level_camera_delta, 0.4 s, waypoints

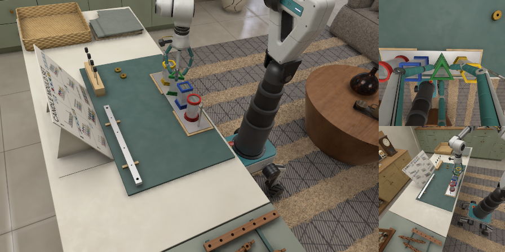R 24 759 1011, -1 100 1, 5 -1 100, 50, tips 0 -31 199, 27 16 200, -28 16 200. Base. Camera 1664, 7 73 68, 99 -10 0

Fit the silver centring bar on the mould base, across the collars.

R500421500499500499501t500499500i500501500m500500500 B500500500
